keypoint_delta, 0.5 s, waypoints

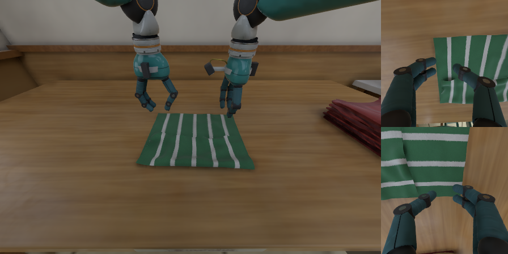R 117 200 351, -1 100 7, -2 -7 100, 31, tips 0 -25 145, 12 24 147, -12 24 146. L -97 193 356, 1 100 7, 99 0 -13, 32, tips 0 25 145, 12 -24 147, -12 -24 146. Base. Head 0 38. Camera 1058, 0 62 79, 100 0 0

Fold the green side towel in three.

R500505524499498496501502487t500500500i500501500m500500500 L502506523491502461509501522t500501500i500499500m500500500 B500500500
